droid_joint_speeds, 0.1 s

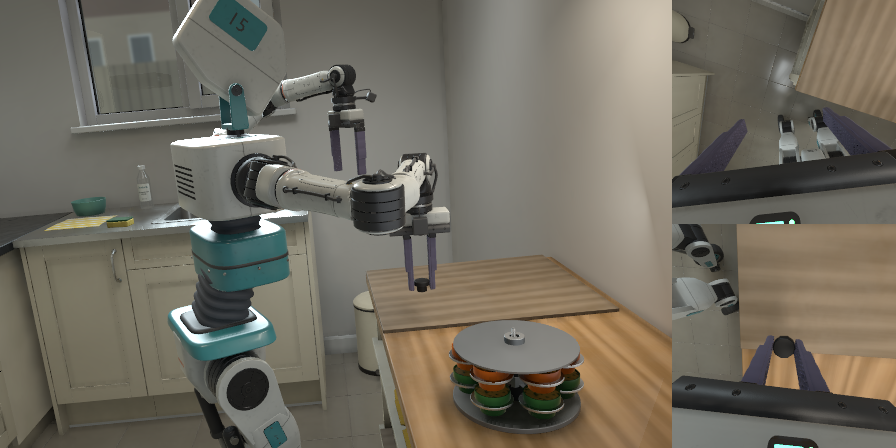R joints 69 80 -68 127 88 -93 -13, 343 -339 951, 0 1 -100, 86 -51 0, 34. L joints 126 27 -99 91 -58 97 -116, 428 103 1166, 0 0 -100, 0 -100 0, 128. Torso joints 386. Base. Camera -367 -1338 1373, 44 87 -22, 88 -47 -8

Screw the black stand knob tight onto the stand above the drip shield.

[-0.04, 0.67, 0.11, -0.20, 0.22, 0.10, -1.53, 0.81, 0.00, 0.00, 0.00, 0.01, 0.00, 0.00, 0.01, 0.00, 0.000, 0.000, 0.000, 0.00]
